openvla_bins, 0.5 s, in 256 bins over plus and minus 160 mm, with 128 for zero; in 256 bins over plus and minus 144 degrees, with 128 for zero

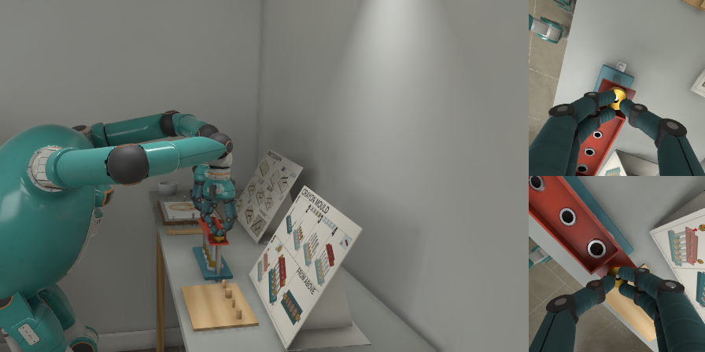R -127 149 1459, -3 98 19, 93 10 -35, 3, tips 0 -11 145, 12 10 146, -12 9 146. L -181 106 1670, -3 98 17, 82 -7 57, 4, tips 0 12 146, 12 -9 145, -12 -9 146. Camera 1392, 4 -98 -19

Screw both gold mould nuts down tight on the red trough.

129 128 128 126 182 139 0 128 132 126 128 124 127 128 124 127 128 128 128 126 182 138 10 128 127 127 128 127 129 128 127 128
